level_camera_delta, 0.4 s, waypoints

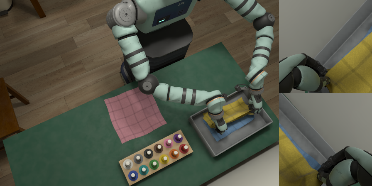R 387 1089 247, 1 100 0, 48 0 -88, 0, tips 16 38 102, 18 46 105, 7 45 104. L 563 1089 350, 0 100 1, -48 -1 88, 0, tips 12 -47 100, 16 -56 104, 2 -54 104. Base. Camera 1152, 1 93 36, 100 -1 0

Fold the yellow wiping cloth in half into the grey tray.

R507516485500500500500t502528481i498474486m498489494 L508515487500500500500t506474481i500521491m502510496 B500500500
